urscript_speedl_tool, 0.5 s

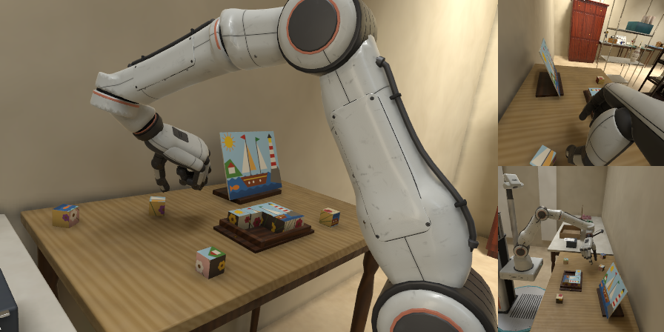R -140 249 831, -6 90 44, 95 -8 30, 39, tips 22 25 176, 22 108 178, 9 62 105, -14 57 94, -30 56 84. Base. Camera 349, 2 21 98, 99 -11 0

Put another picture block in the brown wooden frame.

speedl(in_tool([0.031, -0.103, 0.026, 0.01, 0.17, 0.22]), a=5)
rq_move(182)
set_thumb([0.000, 0.000, 0.000])
set_index([0.000, 0.000, 0.000])
set_middle([0.000, 0.000, 0.000])
set_ring([0.000, 0.000, 0.000])
set_little([0.000, 0.000, 0.000])
set_base([0.000, 0.000, 0.000])
